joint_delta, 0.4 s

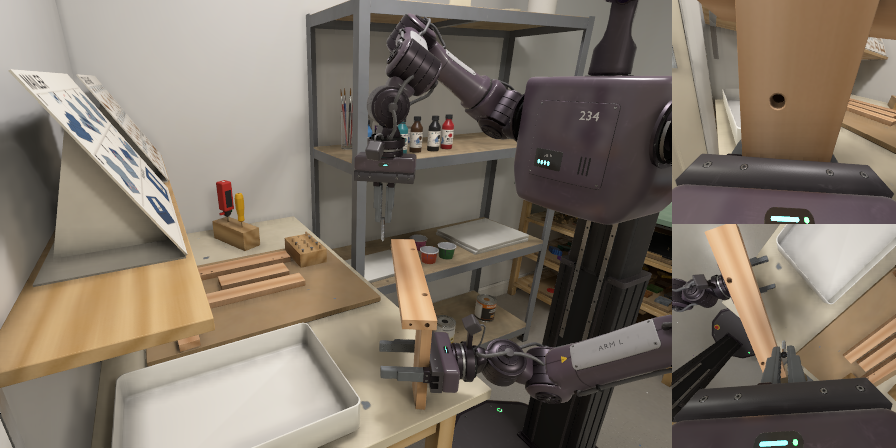R joints 129 21 -121 95 -72 34 110, 499 -105 319, -1 -1 -100, 76 -65 0, 8. L joints 49 29 -117 80 60 -15 -117, 562 22 88, 87 -50 -2, -50 -87 1, 59. Torso joints 784. Base. Camera 888 497 574, -40 -84 -36, -90 43 -1

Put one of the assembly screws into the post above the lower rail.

R465349542390507532495492 L497498500494503504502490
